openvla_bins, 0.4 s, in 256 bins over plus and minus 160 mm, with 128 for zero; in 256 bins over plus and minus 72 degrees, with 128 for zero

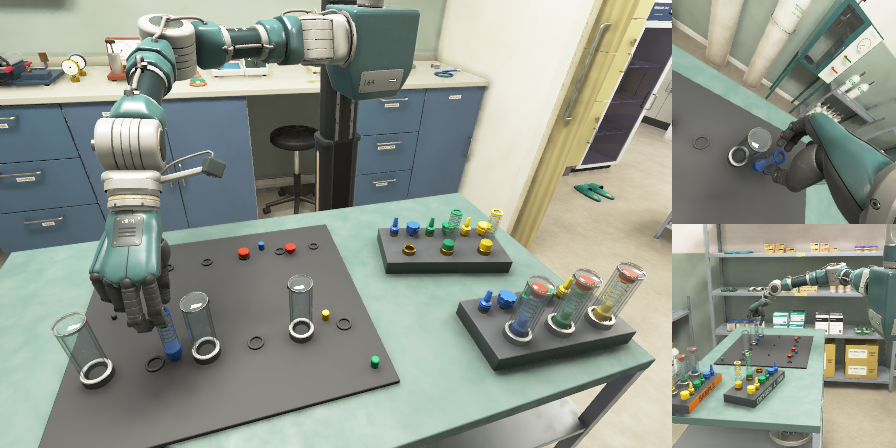R -243 116 490, -3 84 54, 16 54 -83, 29, tips 15 24 124, 23 68 126, 6 68 125, -10 40 66, -21 39 60. Base. Camera 501, 4 -82 -57

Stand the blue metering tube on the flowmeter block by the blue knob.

128 137 134 128 128 128 44 128 132 128 128 121 127 128 122 128 128 128 128 128 128 128 128 128 128
